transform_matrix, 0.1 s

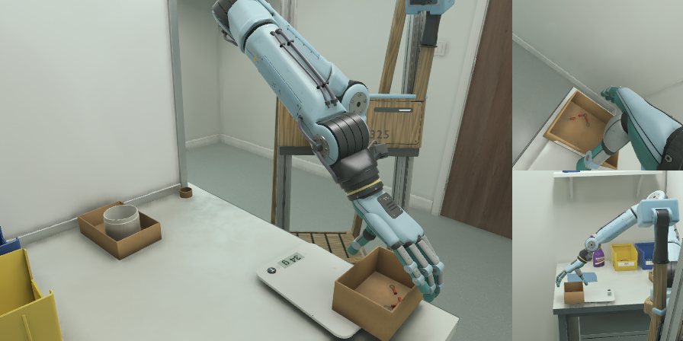R 789 -85 89, 0 0 -100, 71 71 0, 96, tips 15 -24 117, 21 118 116, 4 119 117, -13 119 114, -29 116 93. Camera 1293 -316 467, -93 1 -37, 0 100 1
matrix: -0.709 0.705 -0.002 0.789 0.705 0.709 0.002 -0.085 0.003 0.000 -1.000 0.089; gripper: 0.096; thumb: 0.015 -0.024 0.117; index: 0.021 0.118 0.116; middle: 0.004 0.119 0.117; ring: -0.013 0.119 0.114; little: -0.029 0.116 0.093

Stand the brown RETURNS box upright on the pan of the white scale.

matrix: -0.709 0.705 0.000 0.789 0.705 0.709 0.001 -0.085 0.001 0.001 -1.000 0.065; thumb: 0.015 -0.021 0.118; index: 0.021 0.114 0.119; middle: 0.004 0.115 0.120; ring: -0.013 0.116 0.117; little: -0.029 0.112 0.097
